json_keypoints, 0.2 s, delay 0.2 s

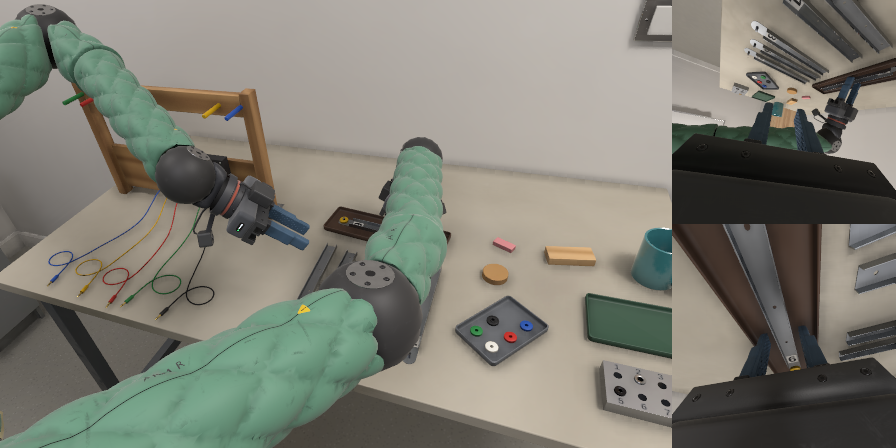R 902 291 20, -20 29 -94, -83 -56 0, 40. L 644 164 200, 68 -34 -64, 45 89 0, 31. Camera 445 -411 679, 33 72 -61, 88 -47 -8
{"right": {"points": [925.2, 256.5, 132.1, 926.7, 308.0, 19.6, 876.7, 273.9, 19.6]}, "left": {"points": [562.2, 205.1, 277.4, 655.9, 186.6, 200.3, 632.9, 140.9, 200.3]}}

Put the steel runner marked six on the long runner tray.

{"right": {"points": [920.6, 253.5, 173.3, 922.3, 305.1, 60.8, 872.4, 271.0, 60.7]}, "left": {"points": [562.1, 204.9, 277.4, 655.8, 186.5, 200.4, 632.9, 140.8, 200.4]}}
